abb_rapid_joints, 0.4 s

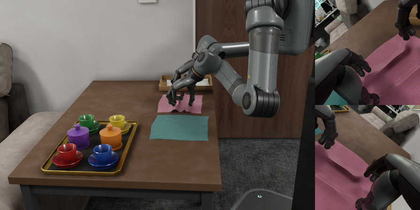R joints 23 31 -57 111 17 -60 37, 482 28 41, -3 8 -100, 82 57 3, 52, tips 17 12 124, 27 81 125, 6 81 125, -13 40 66. L joints -15 28 -40 126 -23 -77 70, 408 163 35, 5 -7 -100, -92 -39 -2, 52, tips 17 -12 123, 27 -81 125, 6 -81 124, -13 -40 67. Torso joints 659. Base. Camera -337 1290 584, 57 -73 -38, -80 -60 -4
T_ROB_R: MoveAbsJ [22.7,30.8,-57.3,110.8,17.3,-59.8,37.4], vmax, fine, tool0;
T_ROB_R: g_MoveTo 51.9;
T_ROB_R: Set_thumb [16.9,12.5,123.7];
T_ROB_R: Set_index [26.6,80.7,124.6];
T_ROB_R: Set_middle [5.6,81.1,124.8];
T_ROB_R: Set_ring [-13.1,40.1,66.3];
T_ROB_L: MoveAbsJ [-15.3,28.0,-40.0,126.5,-22.5,-77.4,69.8], vmax, fine, tool0;
T_ROB_L: g_MoveTo 51.7;
T_ROB_L: Set_thumb [16.8,-12.4,123.3];
T_ROB_L: Set_index [26.6,-80.5,125.1];
T_ROB_L: Set_middle [5.6,-80.7,124.5];
T_ROB_L: Set_ring [-13.1,-40.5,66.8];
Set_torso [659.0];
Set_base [0.0,0.0,0.0];

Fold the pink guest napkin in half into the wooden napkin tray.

T_ROB_R: MoveAbsJ [23.9,29.1,-56.7,108.6,18.1,-60.6,38.4], vmax, fine, tool0;
T_ROB_R: Set_thumb [17.1,12.4,123.6];
T_ROB_R: Set_index [26.9,80.8,124.5];
T_ROB_R: Set_middle [5.6,81.2,124.7];
T_ROB_R: Set_ring [-13.2,39.7,65.5];
T_ROB_L: MoveAbsJ [-14.6,27.0,-38.5,125.6,-21.3,-77.9,70.4], vmax, fine, tool0;
T_ROB_L: Set_thumb [17.0,-12.4,123.3];
T_ROB_L: Set_index [26.9,-79.9,124.4];
T_ROB_L: Set_middle [5.6,-80.8,124.4];
T_ROB_L: Set_ring [-13.2,-40.6,66.2];
